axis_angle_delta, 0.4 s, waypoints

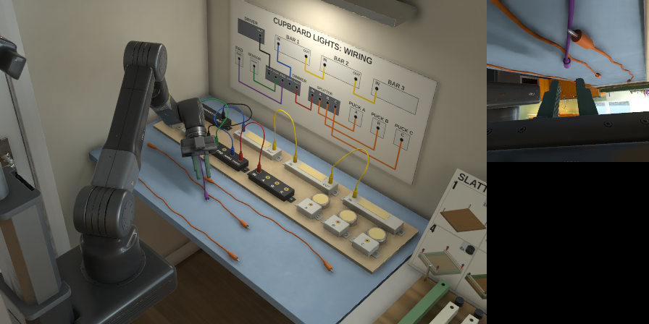R 495 124 57, -44 -70 -56, 84 -54 0, 21. Camera -469 -955 1233, 57 54 -61, 69 -72 1

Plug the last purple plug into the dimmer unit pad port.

position: -1.6 -2.6 -2.6; rotation: -0.05 0.04 -1.00 1.8
